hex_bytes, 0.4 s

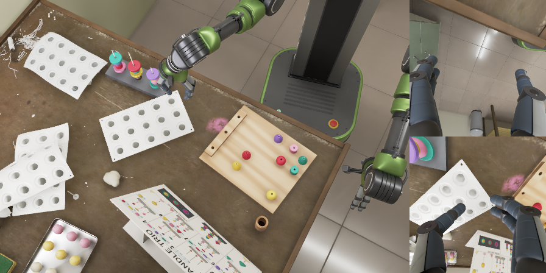R -155 1194 644, 1 99 -11, 99 -3 -16, 42, tips 0 -30 146, 12 29 146, -12 29 147. L 413 1263 344, 0 100 0, 28 0 96, 126, tips 0 75 145, 12 -74 147, -12 -74 147. Camera 1357, -5 92 38, 100 6 0

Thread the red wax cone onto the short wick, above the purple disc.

609C0E95981588E7F3B7880083A7F58007E58008007E5802800800800800800800000800800800800800800800800800
